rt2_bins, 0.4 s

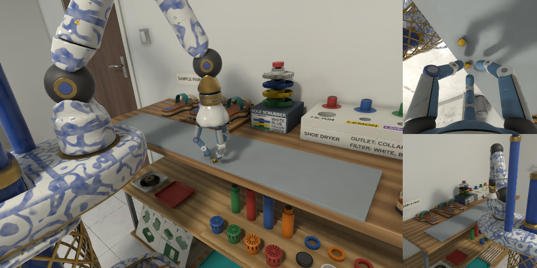R 310 -234 41, 0 0 -100, 50 -87 0, 27, tips 0 -22 146, 18 10 146, -18 11 146. Base. Camera -159 -640 370, 66 64 -40, 66 -74 -10

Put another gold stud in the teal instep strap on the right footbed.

0 128 128 113 128 128 128 206 128 128 128 128 128 128 128 128 128 128 128 128
